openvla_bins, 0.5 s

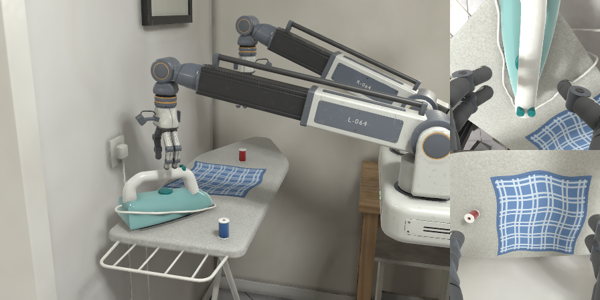R 75 -171 1665, 0 96 27, -28 26 -92, 126, tips 0 -75 146, 12 74 147, -12 74 147. L -167 24 1350, -5 96 28, -49 -27 83, 69, tips 0 43 146, 12 -42 147, -12 -42 147. Camera 1451, 0 -96 -28

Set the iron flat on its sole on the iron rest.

128 128 128 128 128 128 255 128 128 128 128 128 128 128 128 128 124 158 137 128 129 126 105 128 120 128 128 134 128 128 134 128
